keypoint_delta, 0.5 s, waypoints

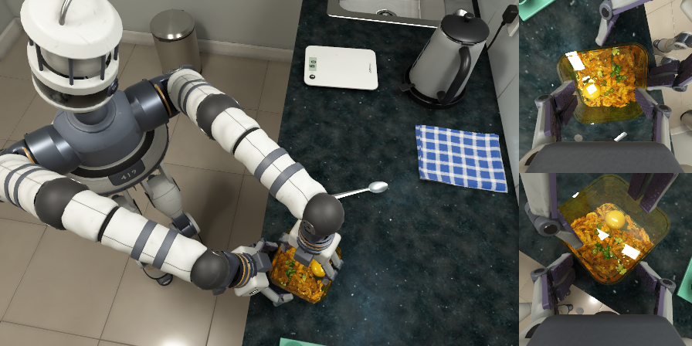R 44 831 241, 55 81 21, 35 0 -94, 100. L 105 794 258, 0 100 0, -83 0 55, 94. Camera 1766, 0 86 51, 100 0 0

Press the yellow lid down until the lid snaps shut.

R500500500 L500501500504500497497500502
